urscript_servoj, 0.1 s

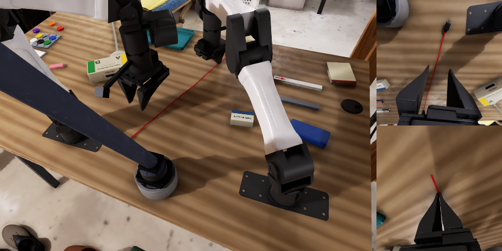R joints 36 65 28 89 88 -116, 500 -26 12, -5 0 -100, -48 -88 2, 3. L joints 57 -6 114 73 90 39, 148 111 106, -2 2 -100, 31 95 1, 45. Camera -222 -197 570, 57 25 -78, 33 -94 -6
servoj([0.6210, 1.1418, 0.4951, 1.5472, 1.5359, -2.0216]) # right
rq_move(243) # right
servoj([0.9979, -0.0980, 1.9838, 1.2782, 1.5646, 0.6803]) # left
rq_move(102) # left

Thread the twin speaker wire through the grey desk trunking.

servoj([0.6212, 1.1288, 0.5135, 1.5476, 1.5364, -2.0077]) # right
rq_move(255) # right
